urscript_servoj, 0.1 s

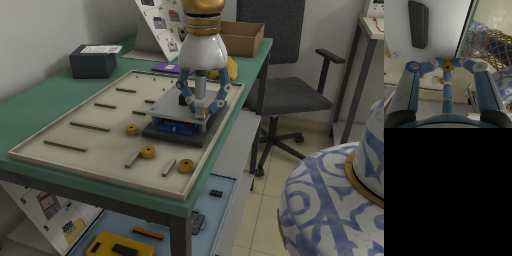R joints -23 27 -64 127 35 46 148, 353 -186 933, -1 0 -100, -85 53 1, 20, tips 0 -19 146, 15 9 145, -17 8 146. Torso joints 535. Base. Camera 326 355 1208, 8 -86 -51, -100 -9 -1
servoj([-0.3976, 0.4765, -1.1234, 2.2195, 0.6034, 0.8046, 2.5791])
rq_move(218)
set_thumb([0.000, -0.019, 0.146])
set_index([0.015, 0.009, 0.145])
set_middle([-0.017, 0.008, 0.146])
set_torso([0.535])
set_base([0.000, 0.000, 0.0000])

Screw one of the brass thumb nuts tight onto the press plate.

servoj([-0.4968, 0.6105, -1.2804, 2.2206, 0.7650, 0.8922, 2.9061])
rq_move(242)
set_thumb([0.000, -0.020, 0.146])
set_index([0.016, 0.009, 0.145])
set_middle([-0.016, 0.008, 0.146])
set_torso([0.536])
